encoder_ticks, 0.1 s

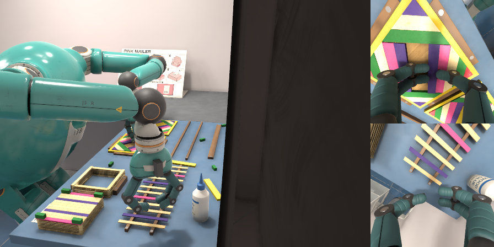R joints 71 104 -51 99 102 -80 -11, 456 -485 870, 1 1 -100, 88 47 1, 20, tips 0 -19 129, 12 18 131, -12 18 131. L joints 104 41 -77 129 -99 90 -126, 332 29 810, 4 3 -100, -55 83 0, 12, tips 0 16 130, 12 -13 131, -12 -13 131. Torso joints 387. Base. Camera 522 -1040 1272, 1 94 -34, 100 -1 0
2851,3234,1473,3174,3211,1139,1920,20,0,-19,129,12,18,131,-12,18,131,3235,2519,1175,3515,922,3077,611,12,0,16,130,12,-13,131,-12,-13,131,387,0,0,2048

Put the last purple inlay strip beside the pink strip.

2854,3233,1476,3180,3208,1131,1908,20,0,-19,129,12,17,131,-12,18,131,3235,2519,1175,3516,922,3078,612,0,0,13,128,12,-12,130,-12,-9,129,387,0,0,2048
